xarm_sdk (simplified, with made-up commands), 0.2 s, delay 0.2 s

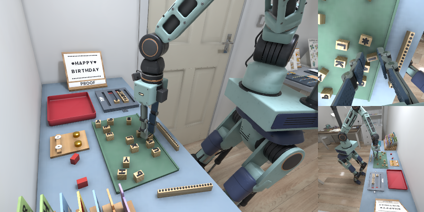R 453 50 50, 0 0 -100, -71 -71 0, 30. Base. Camera 546 547 427, -21 -85 -48, -98 19 9
arm.set_servo_cartesian([453.4, 50.2, 50.5, 179.8, 0.1, -45.1])
arm.set_gripper_position(184)
base.move(0.0, 0.0, 0.0)

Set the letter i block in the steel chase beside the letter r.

arm.set_servo_cartesian([453.6, 50.0, 43.8, 179.9, 0.0, -45.0])
base.move(0.0, 0.2, 0.0)
